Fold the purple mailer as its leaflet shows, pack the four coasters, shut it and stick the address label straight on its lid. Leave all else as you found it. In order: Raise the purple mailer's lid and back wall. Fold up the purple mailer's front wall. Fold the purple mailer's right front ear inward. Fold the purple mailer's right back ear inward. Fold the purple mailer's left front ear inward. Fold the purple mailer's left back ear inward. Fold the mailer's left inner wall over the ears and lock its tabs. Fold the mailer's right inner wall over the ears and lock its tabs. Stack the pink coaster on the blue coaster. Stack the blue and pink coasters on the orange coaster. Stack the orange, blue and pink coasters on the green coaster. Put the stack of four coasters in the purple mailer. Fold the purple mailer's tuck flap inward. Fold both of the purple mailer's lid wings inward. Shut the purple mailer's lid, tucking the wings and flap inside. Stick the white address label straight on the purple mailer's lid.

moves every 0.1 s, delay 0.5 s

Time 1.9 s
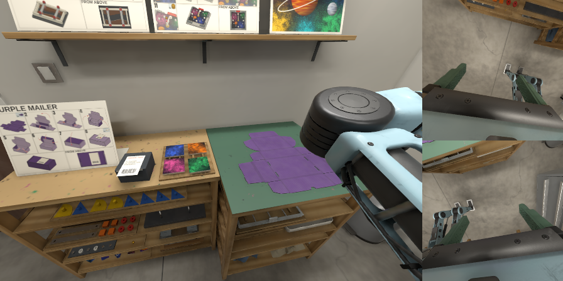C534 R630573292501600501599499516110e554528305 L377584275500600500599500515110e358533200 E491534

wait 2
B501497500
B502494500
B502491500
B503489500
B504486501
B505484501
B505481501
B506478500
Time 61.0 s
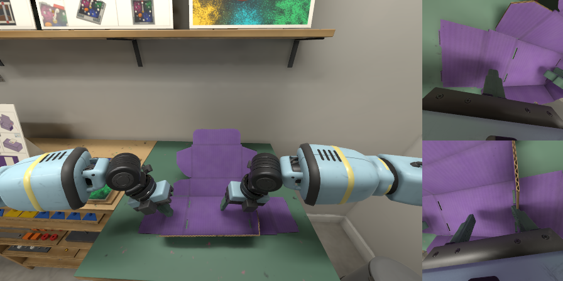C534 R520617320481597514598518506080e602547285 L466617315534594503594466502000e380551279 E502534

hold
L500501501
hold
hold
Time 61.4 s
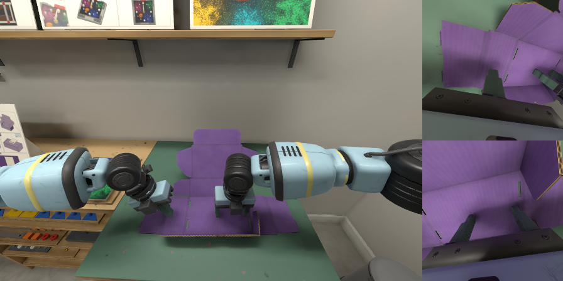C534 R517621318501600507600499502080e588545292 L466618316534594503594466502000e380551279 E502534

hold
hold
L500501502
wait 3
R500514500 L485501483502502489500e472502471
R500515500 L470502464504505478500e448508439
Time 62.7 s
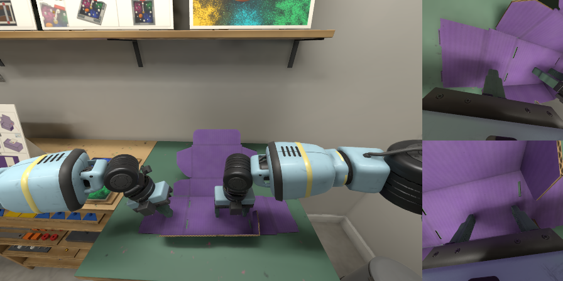C534 R517621318500600507600499502080e587546292 L464618313540592503592460501000e375551275 E502534

L503503530
L499502533498500503500
L506501529496499507500e518496529
L516499523494499510500e523492536
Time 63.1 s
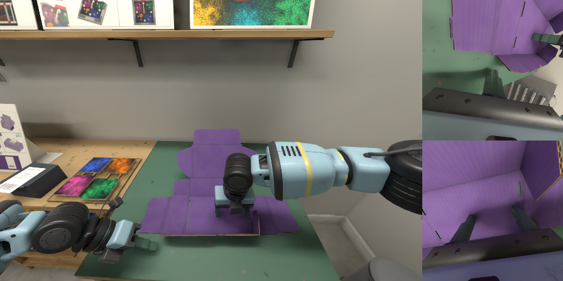C534 R517620319501600507600499502080e588546293 L463619291568573509574433491000e361556252 E502534

L522499519493499512500
L524498518494499512500
L526498519495499511500
L526500512496499508500
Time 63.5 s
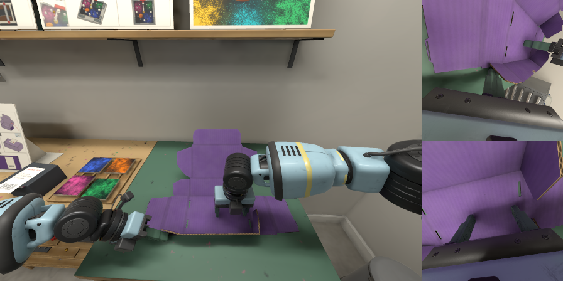C534 R517620319501600507600499502080e588546292 L467619300570571509572431490000e365558259 E502534

L524504500497500505500
L521505492
L519504489e513498510
L516503490
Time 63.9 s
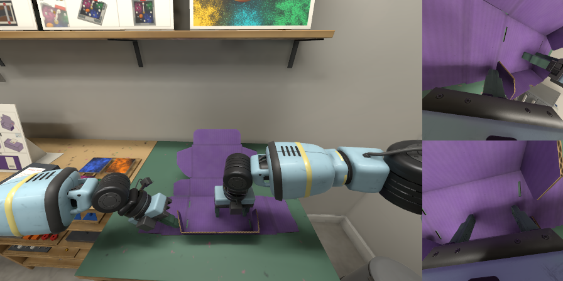C534 R517621319501600507600499502080e587546292 L475619308557582503582443496000e376555275 E502534

L512501492
L508500495
hold
L495498514500500498500
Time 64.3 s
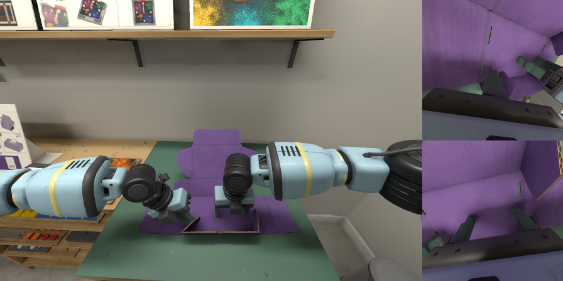C534 R517621319501600507600499502080e587546292 L485619309550587500587450499000e387554285 E502534

L485495533500500495500
L473495542499500491500
L464499542500500488500
L454502536500500487500
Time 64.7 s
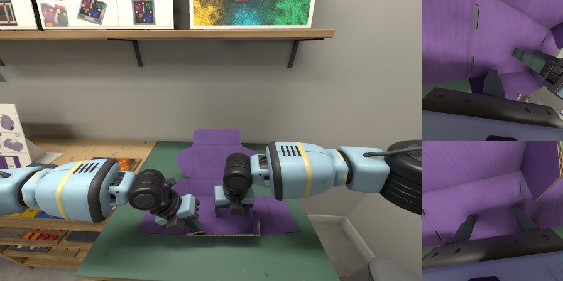C534 R517620319501600507600499502080e587546292 L491619305550586500586450499000e390554288 E502534

L445502530500500487500e472514471
L449501531500500487500
L462502537501500488500
L482502542500500491500
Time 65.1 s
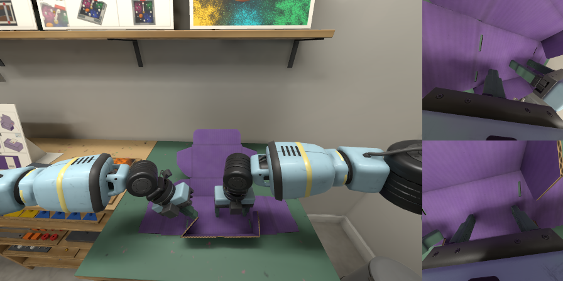C534 R517620319501600507600499502080e587546292 L485618316556583499583444499000e386555284 E502534

L500501542
L515503528500500499500
L522506506501500499500e512502510
L519506492504500500500
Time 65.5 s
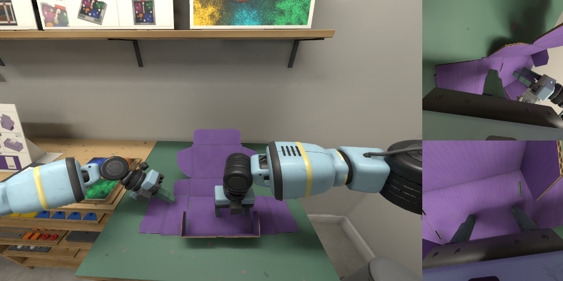C534 R517620319501600507600499502080e588546292 L464618330571570499570429500000e376562274 E502534

L511502486508499502500
L508499483511499504500
L510496481513499505500
L515494481514499507500
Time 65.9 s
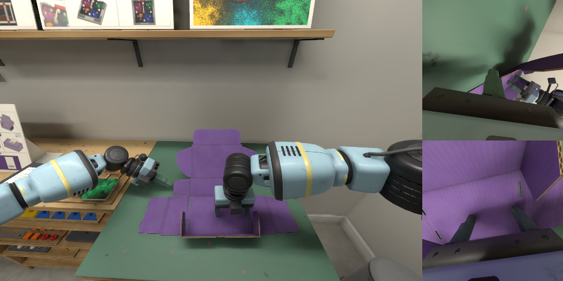C534 R517620319501600507600499502080e588546292 L461618344577563499563423500000e383567279 E502534

L521495481513499509500
L525497484511498509500
L526501485508498508500
L527504491505498508500
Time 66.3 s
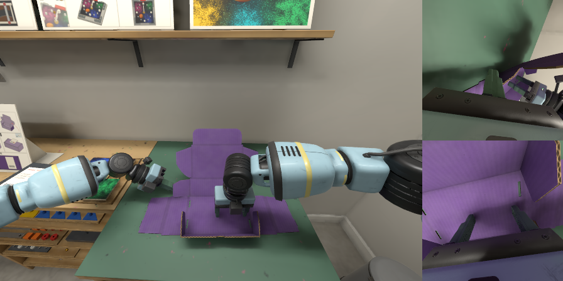C534 R517621319501600507600499502080e588546292 L468619339576565507565425492000e380566277 E502534

L528505499502497508500e524494522
L527505505500497508500
L525504508499497507500
L519504509499498505500
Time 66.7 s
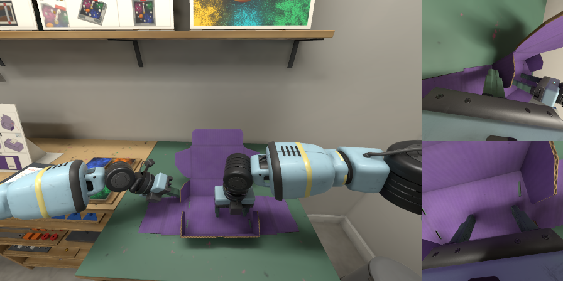C534 R517621319501600507600499502080e588546292 L474617332568570520573434480000e378559276 E502534

L511504509
L505503506
hold
hold
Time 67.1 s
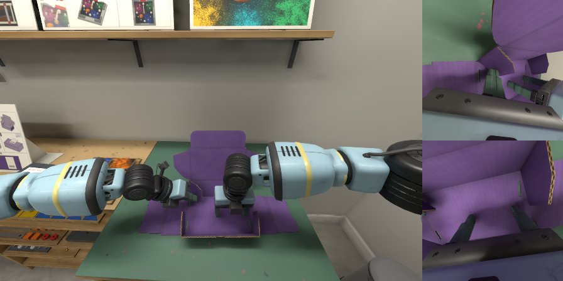C534 R517621319501600507600499502080e587546292 L485618329559576528581445479000e387556285 E502534

L500502502
hold
hold
L500502502500500500500
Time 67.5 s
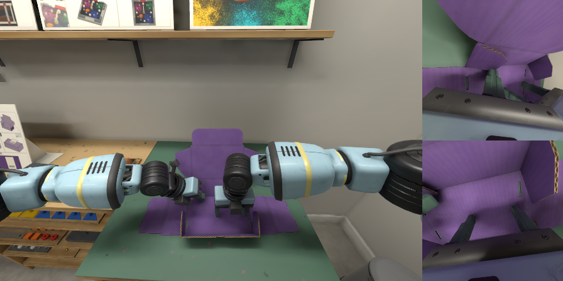C534 R517621319501600507600499502080e587546292 L492619332553580528585450481000e393557289 E502534

L495501501501501501500
L480496498503505503500
L467490498504509506500
L468485502504513509500
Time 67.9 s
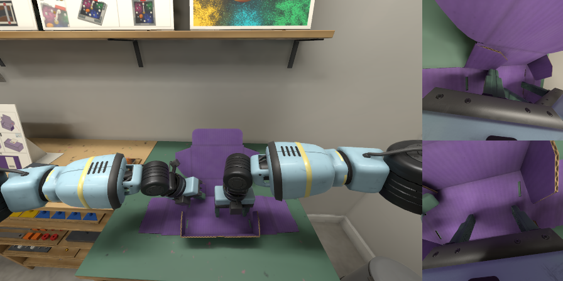C534 R517621319501600507600499502080e587546292 L493619332553580529585450481000e394557289 E502534

L475483500504517513500e493475496
L478483486502522516500
L477485473500525518500
L474489474500527518500
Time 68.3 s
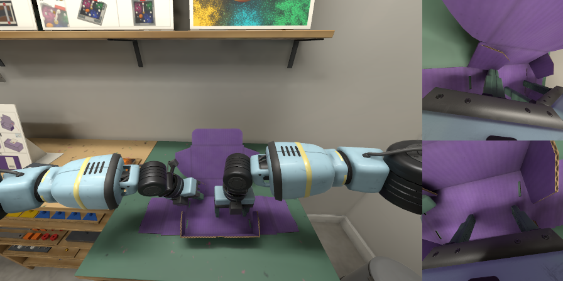C534 R517621319501600507600499502080e587546292 L489618331553580529585452477000e391556287 E502534

L472493482501530518500
L470498490502532517500e498488497
L469501496502533515500e498490497
L467503499502533514500
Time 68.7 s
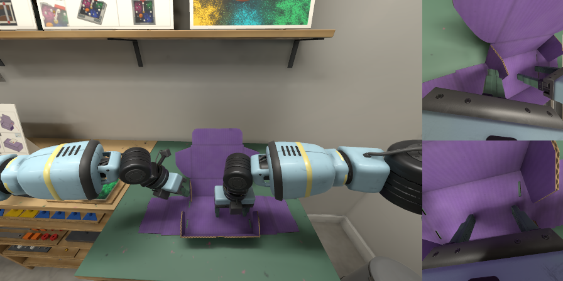C534 R517620319501600507600499502080e587546292 L477611329544587521583469454000e385546284 E502534

L465506500502531513500
L462511501501527511500
L460515502501524509500
L458519501500522508500e486504487
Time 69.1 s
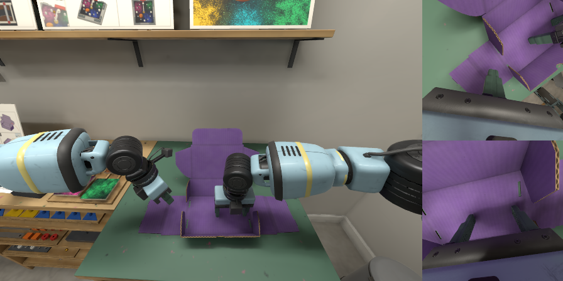C534 R517620319501600507600499502080e588546292 L465607320526596507561489421000e383540282 E502534

L463519501499518506500e489503489
L479511502500510503500
hold
L500501501
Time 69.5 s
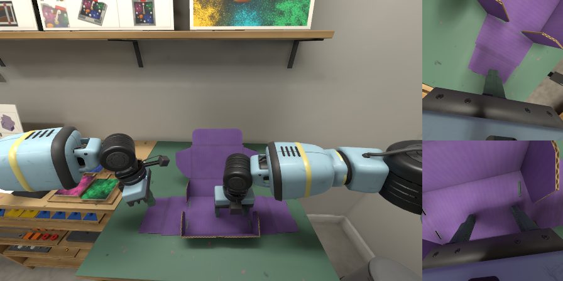C534 R517621319501600507600499502080e587546292 L450610319510599501520499402000e380540279 E502534

hold
L500503501500499500540
L503510500500499500540
L504516500499499500540
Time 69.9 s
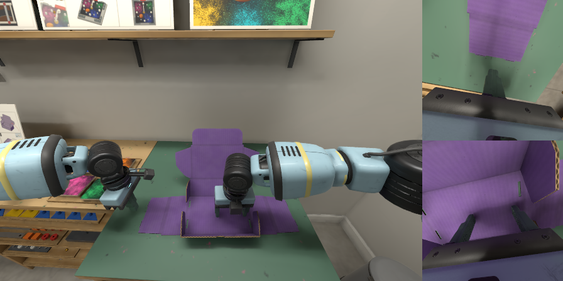C534 R517621319501600507600499502080e588546292 L436616319502600499495499400000e375541274 E502534

L503518501499500500540
L501515501500500500529
L500512501
L500508502
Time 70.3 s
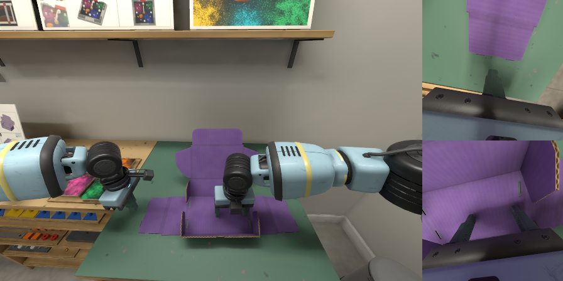C534 R517621319501600507600499502080e587546292 L435616319502600500495500400002e375541274 E502534

hold
hold
R500517499 L501504502
R500518499 L503502502
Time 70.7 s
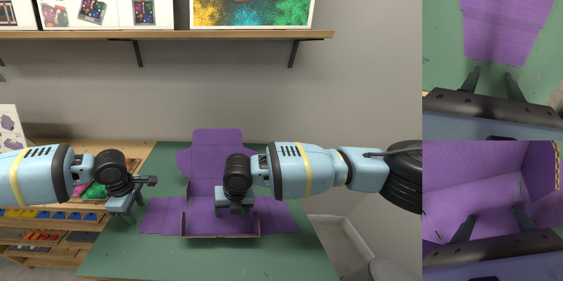C534 R517621319501600507600499502080e587546292 L437622318502600499496499400059e376544276 E502534

L507502502
R500519499 L511502501
L511502501
L507502502
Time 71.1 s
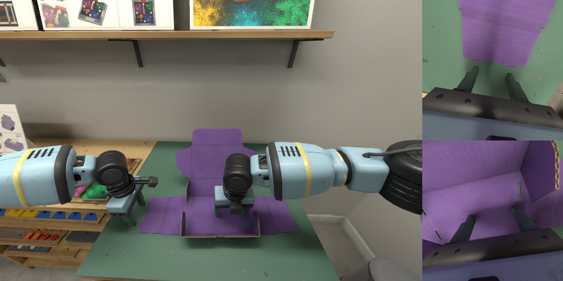C534 R517621319501600507600499502080e587546293 L437623318502600499496499400060e376545276 E502534

hold
L504502502500500499500
hold
hold
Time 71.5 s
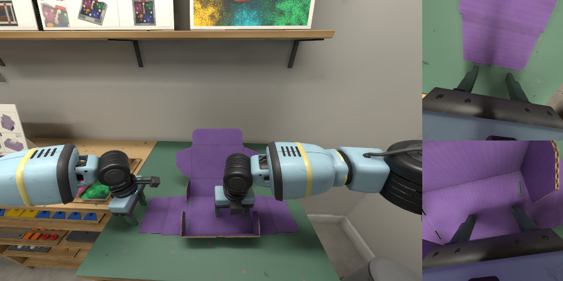C534 R517621319501600507600499502080e588546292 L439623318502600499496499400060e378545277 E502534

L504499502
L505496502501501499500
L505495502506501499500
L505495502510501498500
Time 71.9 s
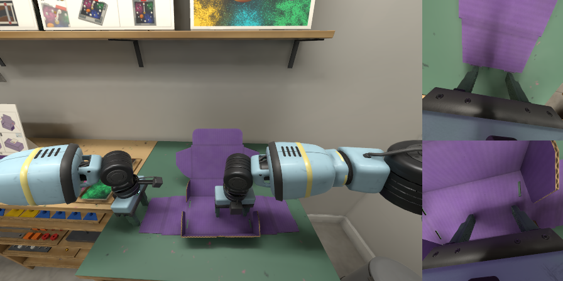C534 R518621319501600507600499502080e588546292 L440623318501600499497499400059e378545278 E502534

L506497502509500496500
L506498502505499494500e491499491
L505499502502497490500e490500489
L505498502500496486500
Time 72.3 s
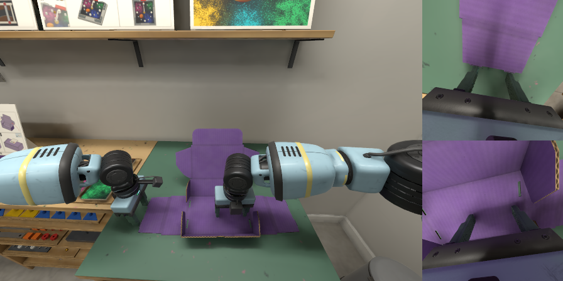C534 R518621319501600507600499502080e588546292 L440622318500600500497500400059e378544278 E502534

L507498502499498481500
L508498503498500476500
L511497503497502473500
L514496503497502473500
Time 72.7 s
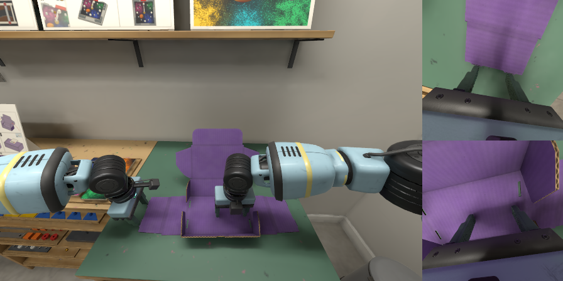C534 R518621319501600507600499502080e588546292 L440621318505599512499512401060e375544275 E502534

L518497503497502476500
L522500502497502480500
L523503501497502486500
L521505502497502492500
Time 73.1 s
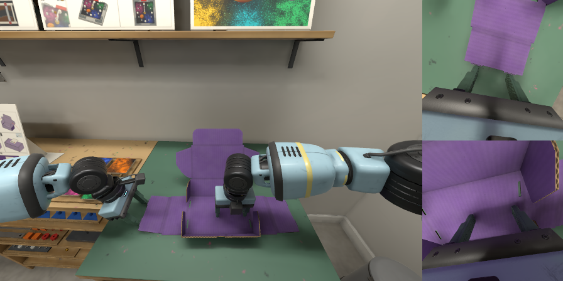C534 R518621319501600507600499502080e588546292 L441620318532594509504508400060e369547266 E502534

L520505502498502496500e508503512
L516502502e507497511
L512493502e504494507
L511485501499500500500
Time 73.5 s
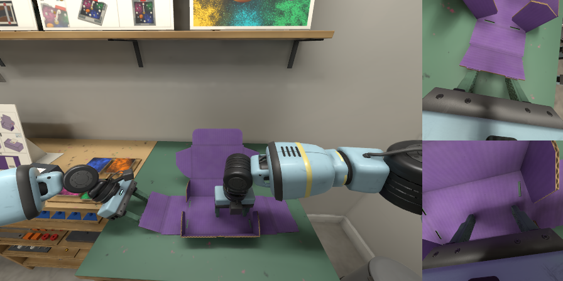C534 R517621319501600507600499502080e588546292 L448619318560580503502502400060e365553261 E502534

L512478501499500502500
L513477501500500503500
L509485502500500502500
hold
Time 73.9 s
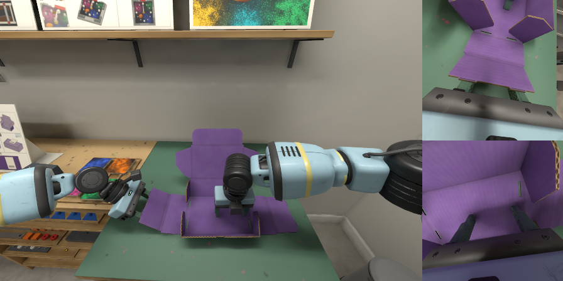C534 R517621319501600507600499502080e587546292 L454620318564577501500501400060e368554265 E502534

hold
hold
L500501501
hold
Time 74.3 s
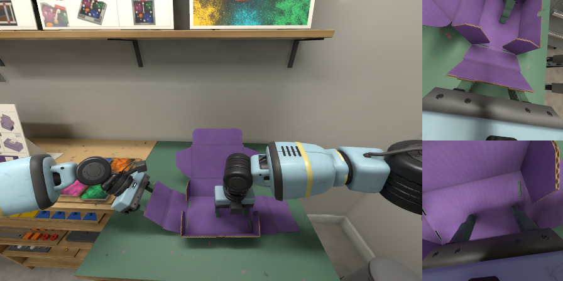C534 R517620319501600507600499502080e588546292 L460611318562578501500501400060e369550268 E502534

R499517499 L495507502
R499515499 L487519502500500497500
R500509497499500501500 L480525502
R501500494499502500500 L477523501500499498500
R502484493499501501500e507487497 L483514501
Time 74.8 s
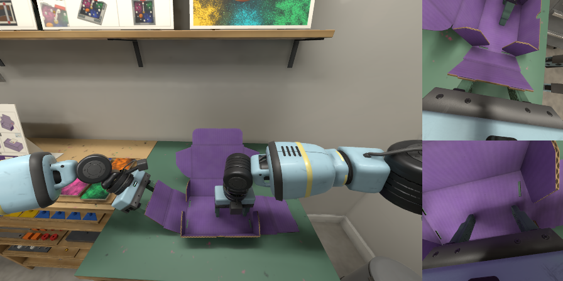C534 R517620319501600507600499502080e588546292 L460610318562579501501500400060e370549268 E502534

R501462498499498502500 L492506500500500500500
R504453502499487502500
R511461503498472500500
R516471504499462499500
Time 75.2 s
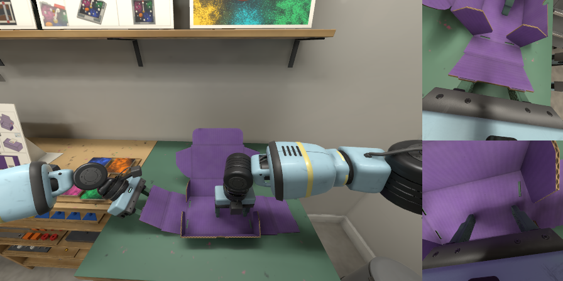C534 R518620318501600506600499502080e588546292 L454617318564577501501500400060e368553265 E502534

R516480504499460499500e512493494
R515490503499460499500e510496495
R514496503499459499500e509501496
R514500502499459499500e509502496 L500500500
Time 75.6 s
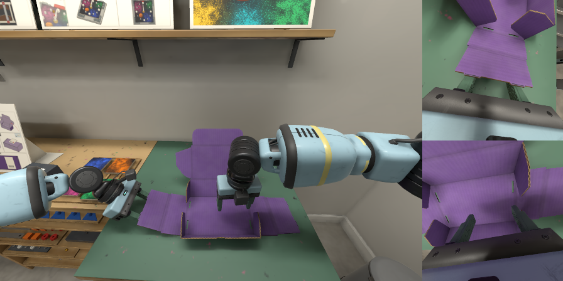C534 R519605317499600505599501515080e591539290 L451620318565576501501500400060e366554263 E502534

R514501502500460498500
R514501502500460498500
R514501502499460499500
R511501502499469499500
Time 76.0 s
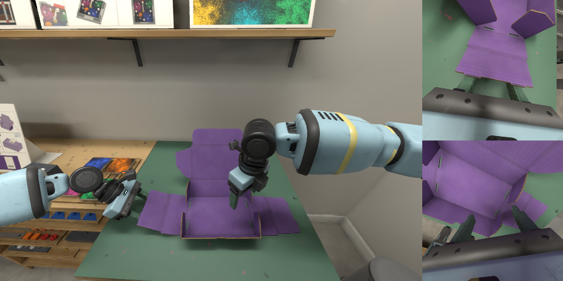C534 R526598318498600502573500568080e597535287 L451620318565576501501500400060e366554262 E502534

R505501501500484500500
hold
hold
hold
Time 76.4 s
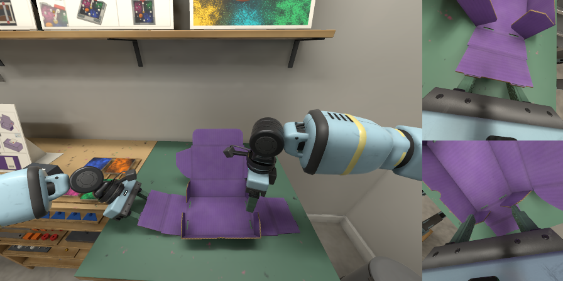C534 R532598319500600500522500598080e600537286 L451620318565576501501500400060e366554263 E502534

hold
hold
R500500498 L500500499
hold
